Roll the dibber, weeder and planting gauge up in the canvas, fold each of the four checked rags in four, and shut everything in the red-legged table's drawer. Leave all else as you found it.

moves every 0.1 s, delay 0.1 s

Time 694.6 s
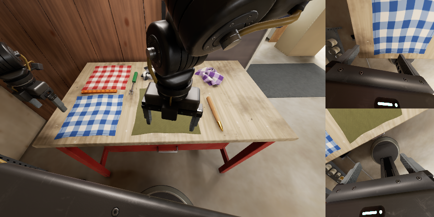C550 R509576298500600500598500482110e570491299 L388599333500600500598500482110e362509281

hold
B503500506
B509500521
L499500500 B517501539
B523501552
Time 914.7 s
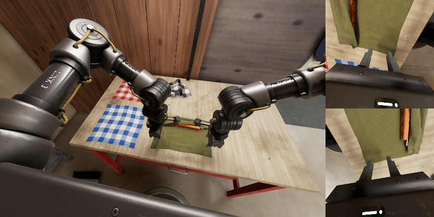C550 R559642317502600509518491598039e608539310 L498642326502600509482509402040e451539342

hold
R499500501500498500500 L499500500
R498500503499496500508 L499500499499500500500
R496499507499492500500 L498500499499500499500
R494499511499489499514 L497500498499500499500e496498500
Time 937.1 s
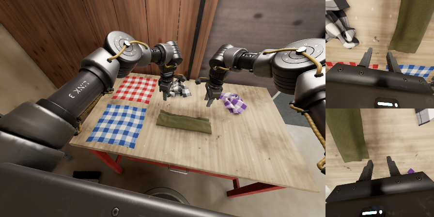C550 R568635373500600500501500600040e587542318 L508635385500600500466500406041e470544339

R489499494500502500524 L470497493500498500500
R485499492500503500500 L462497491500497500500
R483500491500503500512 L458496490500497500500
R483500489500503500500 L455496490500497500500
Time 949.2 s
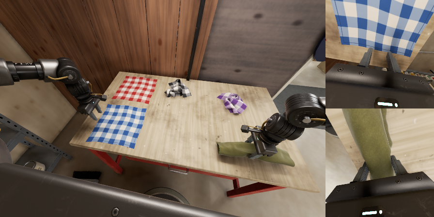C550 R609644305500600501518499598061e651545272 L411642355500600500482500402041e374544316

R531500483
R530499483
R529500484
R527501487
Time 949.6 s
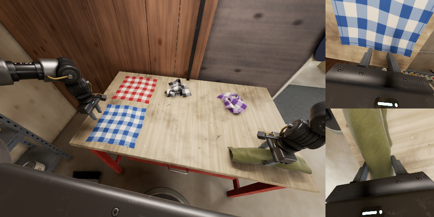C550 R621644298500600501518499598061e657546258 L411642355500600500482500402041e374544316

R522503491
R516505496
R509506502
R505506506
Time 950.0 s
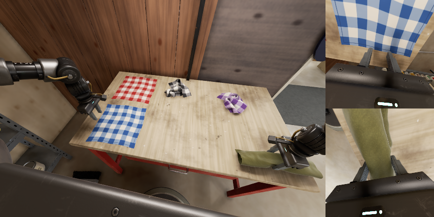C550 R629646296500600501518499598061e659548253 L411642355500600500482500402041e374544316

R503505509
R502505509
R502504510
R502504510e498506507
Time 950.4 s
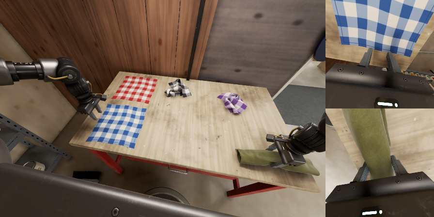C550 R630649300500600500518499598061e658549255 L411642355500600500482500402041e374544316

R501503511e498507507
R502504511
R502504511
R502503511
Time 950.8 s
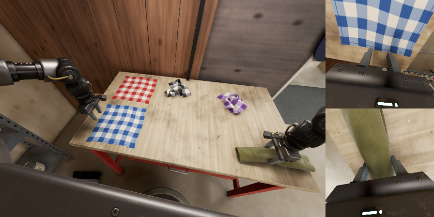C550 R631651304500600500518500598061e657551259 L411642355500600500482500402041e374544316

R502503511
R502503510
R502504510
R501503510
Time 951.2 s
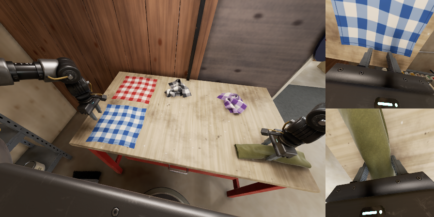C550 R631653308500600500518500598061e656552262 L411642355500600500482500402041e374544316

R501503509
R502502508
R501502507
R501502507
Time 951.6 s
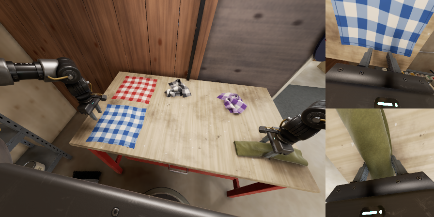C550 R632654312500600500518500598061e655553265 L411642355500600500482500402041e374544316

R501502507
R501502506
R501501504
R501500502
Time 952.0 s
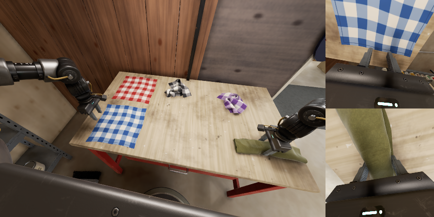C550 R632655314500600500518500598060e654553267 L411642355500600500482500402041e374544316

hold
R500502500500500500504
hold
hold
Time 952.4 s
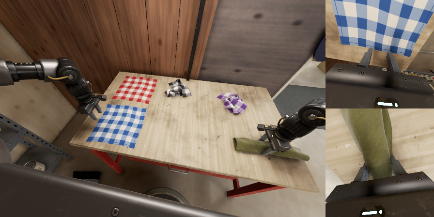C550 R633655315501600501518499598058e654553267 L411642355500600500482500402041e374544316

R500501500
hold
hold
hold
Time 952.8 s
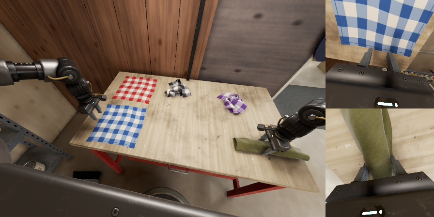C550 R633655315501600501518499598057e654553267 L411642355500600500482500402041e374544316

R500502500500500500490
R501504500499500501510
hold
R500503499499500500507
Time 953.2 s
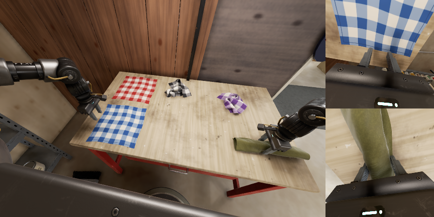C550 R633655315500600500518500598067e654554267 L411642355500600500482500402041e375544316

R500500500500500500500
hold
hold
R500500500500500500506
